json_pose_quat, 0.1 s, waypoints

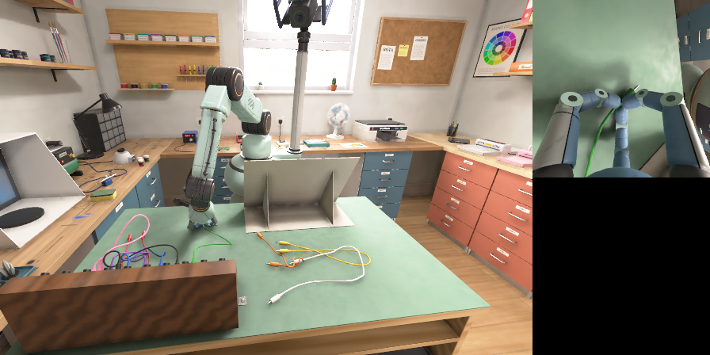R 324 -245 826, -55 -11 -83, -58 76 29, 6, tips 0 -10 132, 9 5 130, -10 6 133. Base. Camera 1138 -112 1339, -92 13 -38, 13 99 1
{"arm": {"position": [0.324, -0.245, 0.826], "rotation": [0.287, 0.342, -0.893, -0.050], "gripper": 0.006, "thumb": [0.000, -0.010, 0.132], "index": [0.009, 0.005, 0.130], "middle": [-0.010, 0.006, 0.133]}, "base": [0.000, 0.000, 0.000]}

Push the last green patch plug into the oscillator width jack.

{"arm": {"position": [0.329, -0.248, 0.863], "rotation": [0.265, 0.269, -0.926, -0.014], "gripper": 0.000, "thumb": [0.000, -0.008, 0.131], "index": [0.005, 0.003, 0.129], "middle": [-0.005, 0.001, 0.129]}}
